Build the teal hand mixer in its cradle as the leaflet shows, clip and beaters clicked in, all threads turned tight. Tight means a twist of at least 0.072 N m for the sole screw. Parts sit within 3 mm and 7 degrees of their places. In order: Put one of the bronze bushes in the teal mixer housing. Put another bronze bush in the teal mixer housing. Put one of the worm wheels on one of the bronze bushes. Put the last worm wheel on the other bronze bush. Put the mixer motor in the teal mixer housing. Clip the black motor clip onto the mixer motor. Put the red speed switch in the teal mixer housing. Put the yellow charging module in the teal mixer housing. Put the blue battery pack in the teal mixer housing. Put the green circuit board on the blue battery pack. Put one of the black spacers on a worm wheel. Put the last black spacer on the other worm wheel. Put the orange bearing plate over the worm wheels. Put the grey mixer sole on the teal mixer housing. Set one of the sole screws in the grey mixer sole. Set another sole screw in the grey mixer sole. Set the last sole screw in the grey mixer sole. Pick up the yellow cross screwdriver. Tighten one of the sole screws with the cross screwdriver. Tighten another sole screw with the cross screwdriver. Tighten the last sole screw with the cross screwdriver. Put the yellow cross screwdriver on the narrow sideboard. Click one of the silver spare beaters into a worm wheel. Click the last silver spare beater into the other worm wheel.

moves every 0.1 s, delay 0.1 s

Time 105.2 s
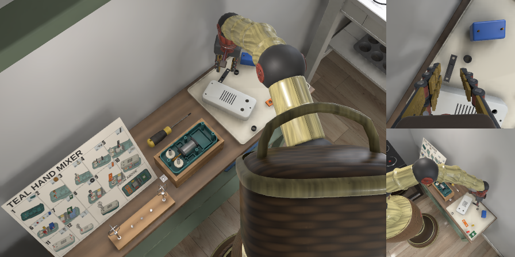C566 R525844471502600507597500474038e548711385

R500499499496518502500
R500504499497513502500
R500510500499507502500
R500510499
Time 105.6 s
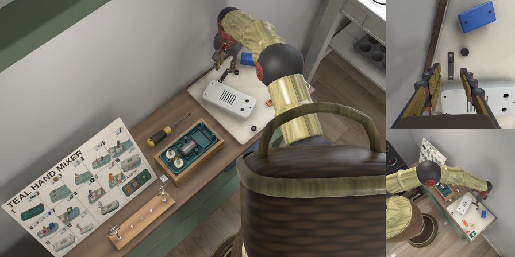C566 R525845471501600501586500450038e548714388

hold
R501499499500500500500
R501498499
hold
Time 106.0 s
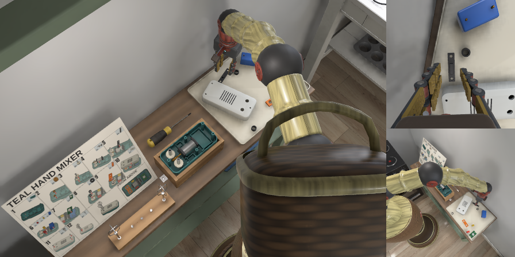C566 R525848471500600500585500448038e548716389

hold
hold
R501501498500500500482
R501503498
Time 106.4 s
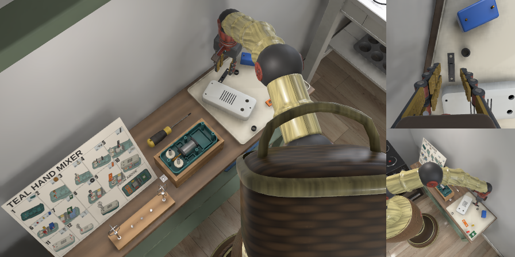C566 R525848472500600500585500448038e548716389

R501505498
R500505498
R500506498
R500507498
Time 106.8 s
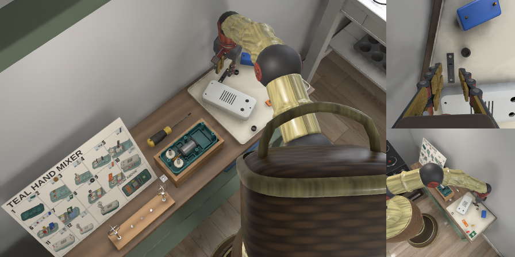C566 R525851471500600500585500448029e548717389

R501507499501501500500
R500508499
R500508499500500500500
R500508499
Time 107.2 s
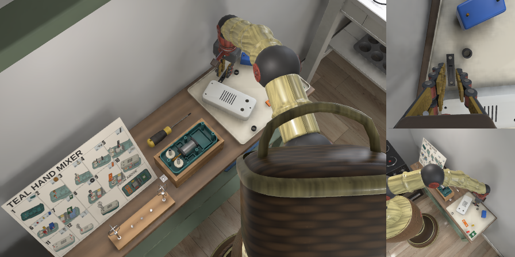C566 R525854471500600500585500447020e547719390

R501504499
R501500499
hold
hold
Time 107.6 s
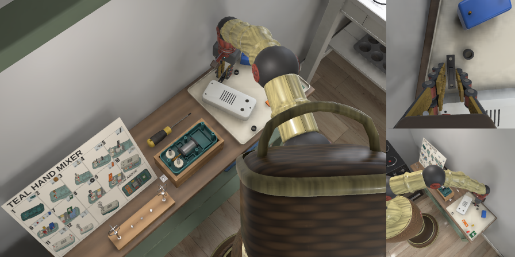C566 R525856471500600500585500447020e547721391

R501499499500500500480
R501499499
hold
hold
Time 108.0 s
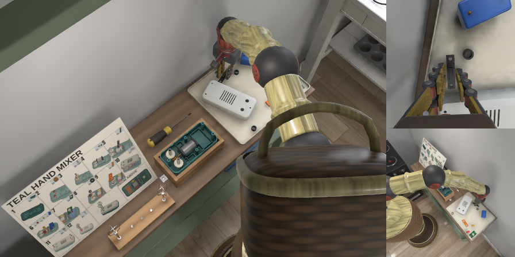C566 R525857471500600500585500447020e547721391

R501498498
hold
hold
R501497499
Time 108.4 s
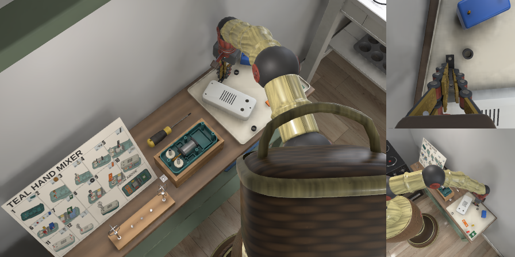C566 R525856471500600500585500447007e547721391

R501489499
R501478498500499500500
R498463492500495500500
R495454484500489500500
